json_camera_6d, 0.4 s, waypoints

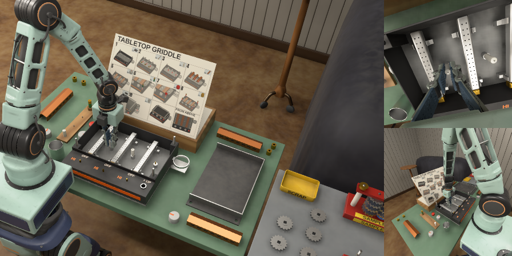R -308 52 1592, -8 71 70, 92 32 -23, 11. Base. Camera 1241, 8 -71 -70
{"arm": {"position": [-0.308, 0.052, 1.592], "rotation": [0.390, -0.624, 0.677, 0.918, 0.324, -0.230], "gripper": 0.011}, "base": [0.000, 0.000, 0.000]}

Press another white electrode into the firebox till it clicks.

{"arm": {"position": [-0.308, 0.056, 1.596], "rotation": [0.391, -0.625, 0.676, 0.917, 0.325, -0.230], "gripper": 0.007}, "base": [0.000, 0.000, 0.000]}
